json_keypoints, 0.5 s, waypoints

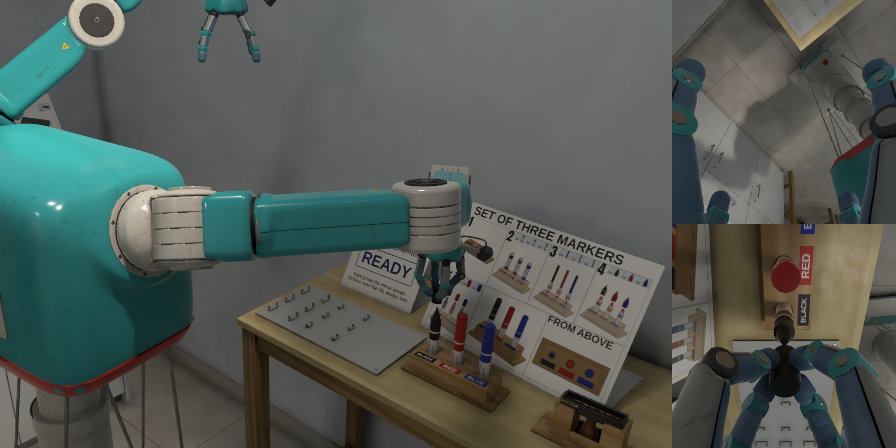R 516 -433 178, -1 0 -100, -63 78 0, 14, tips 0 -13 123, 14 0 122, 0 14 123, -13 0 123. L 476 51 578, 0 0 -100, 0 -100 0, 126, tips 0 73 123, 73 0 123, 0 -73 123, -73 0 123. Base. Camera -488 -851 751, 77 51 -38, 56 -83 3
{"right": {"points": [516.6, -432.8, 298.2, 526.4, -446.2, 178.1, 505.1, -419.7, 178.2], "thumb": [0.0, -13.4, 122.6], "index": [14.4, 0.0, 122.4], "middle": [0.0, 14.0, 122.7], "ring": [-13.0, 0.0, 122.8]}, "left": {"points": [476.1, 50.7, 698.2, 476.0, -22.4, 578.3, 476.0, 123.7, 578.2], "thumb": [0.0, 72.7, 123.1], "index": [72.8, 0.0, 123.1], "middle": [0.0, -72.8, 123.1], "ring": [-72.8, 0.0, 123.1]}, "base": [0.0, 0.0, 0.000]}

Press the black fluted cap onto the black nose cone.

{"right": {"points": [516.6, -435.3, 288.8, 522.0, -443.3, 168.8, 509.4, -427.8, 168.9], "thumb": [0.0, 8.0, 108.5], "index": [-15.1, 0.0, 101.3], "middle": [0.0, -15.7, 101.0], "ring": [17.0, 0.0, 100.9]}, "left": {"points": [476.1, 50.8, 698.2, 476.1, -22.4, 578.3, 476.2, 123.7, 578.1]}, "base": [-0.2, 0.0, 0.000]}
